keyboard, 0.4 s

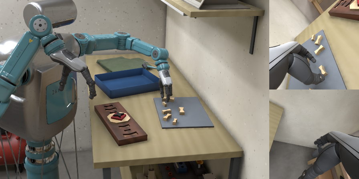R -180 434 1034, 0 100 0, 91 0 -41, 96, tips 15 -12 123, 21 106 124, 4 106 125. L 157 715 1617, 1 100 -2, -36 2 93, 25, tips 15 -19 125, 15 -75 125, 6 -44 74. Base. Camera 1588, 0 38 92, 100 -1 0

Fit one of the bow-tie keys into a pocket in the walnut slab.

L> f22 s1 x1
